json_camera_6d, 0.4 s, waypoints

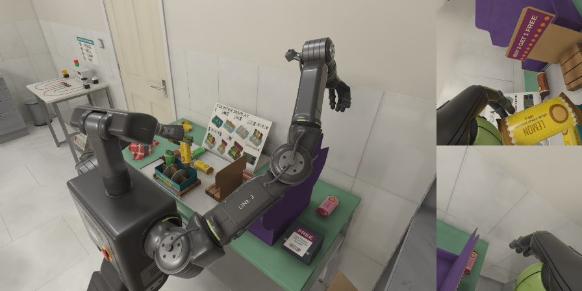R 330 -107 807, 2 84 54, 82 -33 47, 96, tips 15 -12 123, 21 106 124, 4 106 125, -13 107 122, -28 104 102. L -165 -12 1260, 38 36 85, -92 3 40, 49, tips 16 -14 125, 24 -79 125, 7 -77 125, -10 -42 56, -22 -42 51. Base. Camera 1732, -2 -84 -54
{"right": {"position": [0.330, -0.107, 0.807], "rotation": [-0.574, -0.429, 0.697, 0.819, -0.326, 0.473], "gripper": 0.096, "thumb": [0.015, -0.012, 0.123], "index": [0.021, 0.106, 0.124], "middle": [0.004, 0.106, 0.125], "ring": [-0.013, 0.107, 0.122], "little": [-0.028, 0.104, 0.102]}, "left": {"position": [-0.165, -0.012, 1.260], "rotation": [-0.112, 0.934, -0.340, -0.918, 0.034, 0.396], "gripper": 0.049, "thumb": [0.016, -0.014, 0.125], "index": [0.024, -0.079, 0.125], "middle": [0.007, -0.077, 0.125], "ring": [-0.010, -0.042, 0.056], "little": [-0.022, -0.042, 0.051]}, "base": [0.000, 0.000, 0.000]}

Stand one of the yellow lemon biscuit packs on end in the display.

{"right": {"position": [0.330, -0.107, 0.807], "rotation": [-0.574, -0.430, 0.697, 0.819, -0.326, 0.473], "gripper": 0.096, "thumb": [0.015, -0.012, 0.123], "index": [0.021, 0.106, 0.124], "middle": [0.004, 0.106, 0.125], "ring": [-0.013, 0.107, 0.122], "little": [-0.028, 0.104, 0.102]}, "left": {"position": [-0.215, -0.010, 1.249], "rotation": [-0.260, 0.962, 0.077, -0.756, -0.253, 0.604], "gripper": 0.034, "thumb": [0.018, -0.044, 0.118], "index": [0.023, -0.063, 0.123], "middle": [0.006, -0.063, 0.121], "ring": [-0.010, -0.042, 0.056], "little": [-0.021, -0.041, 0.051]}, "base": [0.000, 0.000, 0.000]}
